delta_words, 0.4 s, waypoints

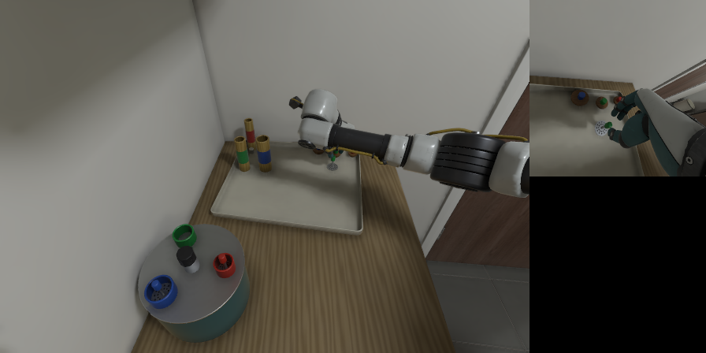R 173 506 659, 0 100 0, 76 0 65, 22, tips 15 28 125, 24 65 126, 7 66 126, -10 40 66, -21 39 59. Base. Camera 1325, -6 67 74, 100 9 0

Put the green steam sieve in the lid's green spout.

R left 4 down 21 away 2 tipaway 0 close 14t500507500i500492500m499493500r500500501l500500500 B500500500
